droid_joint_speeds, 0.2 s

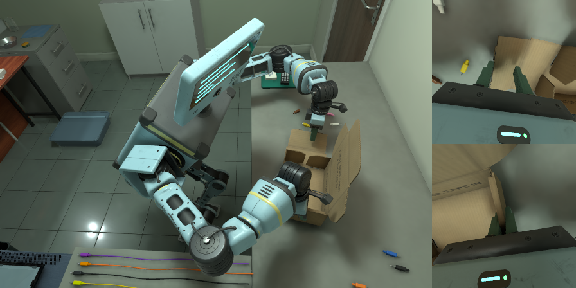R joints 139 40 -95 105 -94 86 63, 569 -186 53, 26 -3 -97, 3 -100 4, 8. L joints 133 40 -86 95 -81 92 56, 559 187 51, 0 -10 -100, 1 -99 10, 43. Torso joints 249. Base. Camera 503 -645 927, -28 59 -76, 94 33 -9

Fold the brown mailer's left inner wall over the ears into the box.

[0.03, 0.00, 0.02, 0.00, 0.02, 0.02, -0.01, 1.00, 0.03, 0.07, 0.19, -0.03, 0.33, -0.19, -0.06, 0.62, -0.014, 0.000, 0.000, 0.00]
